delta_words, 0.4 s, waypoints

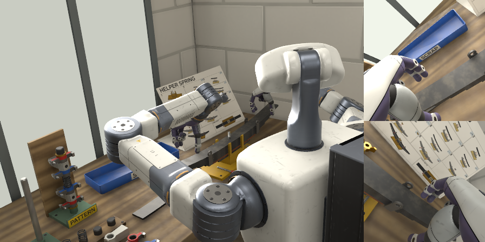R 285 640 1596, 10 99 14, -76 -1 65, 68, tips 15 5 125, 24 88 126, 6 88 126, -10 40 66, -21 39 59. L -34 607 1244, -5 100 -4, 73 1 -69, 68, tips 15 -5 124, 24 -88 126, 6 -88 125, -10 -40 66, -21 -39 60. Base. Camera 1598, -3 38 92, 100 9 0

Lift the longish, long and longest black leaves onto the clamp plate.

R right 7 down 19 away 62 tipaway 4 tipright 3 open 1t500500500i500501500m500501500r500500500l500500500 L left 3 down 55 away 35 tipnear 2 cw 3 tipleft 3 open 1t500501500i500500500m500500500r500500500l500500499 B500500500
